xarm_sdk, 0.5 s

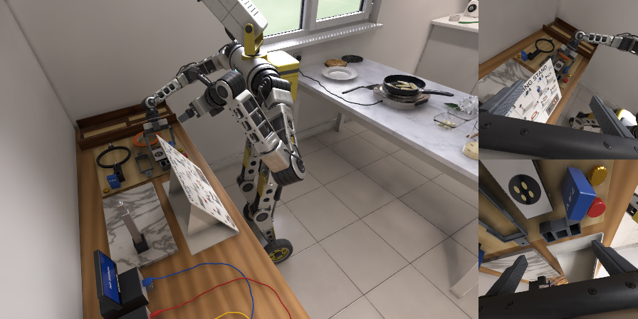R 487 -103 110, -6 58 -81, -99 -11 0, 107. L 326 237 446, 40 -70 -59, -84 -54 8, 110. Base. Camera 398 997 849, -20 -74 -64, -95 30 -5
right.set_servo_cartesian([486.8, -103.1, 110.1, -179.8, 35.6, -83.7])
right.set_gripper_position(826)
left.set_servo_cartesian([326.1, 236.6, 446.0, 172.7, -53.3, -51.2])
left.set_gripper_position(850)
base.move(0.0, 0.0, 0.0)

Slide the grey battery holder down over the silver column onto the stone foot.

right.set_servo_cartesian([476.4, -91.7, 87.3, -180.2, 35.2, -80.4])
left.set_servo_cartesian([326.1, 236.5, 446.1, 172.7, -53.3, -51.2])
